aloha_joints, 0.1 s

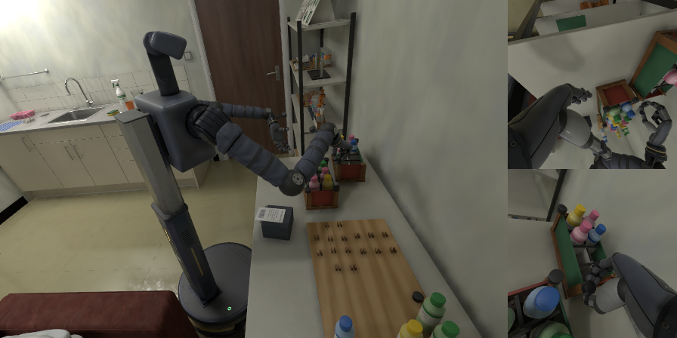R joints 26 43 -17 91 35 -69 19, 600 -389 930, 0 0 -100, 99 -10 0, 20, tips 15 29 124, 24 64 125, 6 64 125, -10 43 56, -22 42 51. L joints 68 10 -85 46 -46 67 -89, 575 -93 972, -28 -96 7, 9 5 99, 96, tips 15 12 123, 21 -106 124, 4 -106 125, -13 -107 122, -28 -104 102. Torso joints 772. Base. Camera -310 -907 1572, 51 67 -54, 73 -67 -13
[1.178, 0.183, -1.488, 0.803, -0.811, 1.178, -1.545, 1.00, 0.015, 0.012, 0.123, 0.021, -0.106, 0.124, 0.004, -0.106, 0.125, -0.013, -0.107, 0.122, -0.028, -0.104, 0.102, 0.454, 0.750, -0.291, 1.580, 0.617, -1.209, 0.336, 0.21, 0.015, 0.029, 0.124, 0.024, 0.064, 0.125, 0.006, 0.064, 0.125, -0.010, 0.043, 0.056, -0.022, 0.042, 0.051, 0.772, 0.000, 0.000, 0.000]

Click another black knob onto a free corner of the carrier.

[1.178, 0.183, -1.488, 0.802, -0.810, 1.178, -1.546, 1.00, 0.015, 0.012, 0.123, 0.021, -0.106, 0.124, 0.004, -0.106, 0.125, -0.013, -0.107, 0.122, -0.028, -0.104, 0.102, 0.456, 0.745, -0.293, 1.566, 0.615, -1.200, 0.331, 0.05, 0.015, 0.041, 0.121, 0.023, 0.058, 0.123, 0.006, 0.058, 0.123, -0.011, 0.043, 0.056, -0.022, 0.042, 0.050, 0.772, 0.000, 0.000, 0.000]
